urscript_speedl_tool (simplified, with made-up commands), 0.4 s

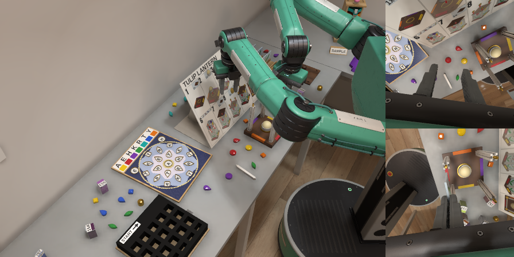R 329 937 1047, 1 100 0, -79 0 62, 2. L 123 913 1050, 0 100 -1, 97 0 24, 40. Base. Camera 1176, -1 73 68, 100 1 0

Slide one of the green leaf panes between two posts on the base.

right: speedl(in_tool([0.007, -0.001, 0.022, -0.01, 0.02, 0.00]), a=5)
right: rq_move(255)
left: speedl(in_tool([0.000, 0.000, 0.000, 0.00, 0.00, 0.00]), a=5)
left: rq_move(162)
set_base([0.000, 0.000, 0.000])
